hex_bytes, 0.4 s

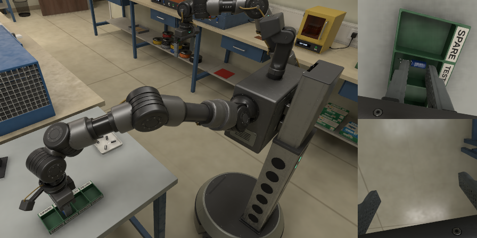R 53 505 1202, 0 100 0, -67 0 -74, 110. L -321 714 423, 0 100 0, -73 0 68, 24. Base. Camera 1585, 3 62 78, 100 -5 0

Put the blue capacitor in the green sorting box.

80080080080080080000080480067C800800800C74800800800
